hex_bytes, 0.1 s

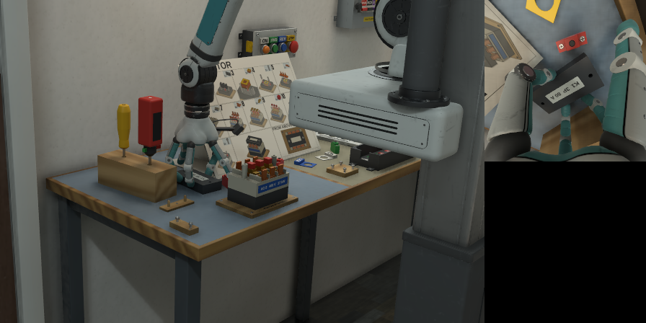R -90 523 1512, 0 100 0, -74 0 -68, 59, tips 0 -37 146, 104 -34 137, 21 31 146, -21 31 146, -102 -33 139. Base. Camera 548, 1 30 95, 100 -4 0

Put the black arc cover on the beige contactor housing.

800800800800800800B7E8008008007E98078148008008007F4800800800800800800800800
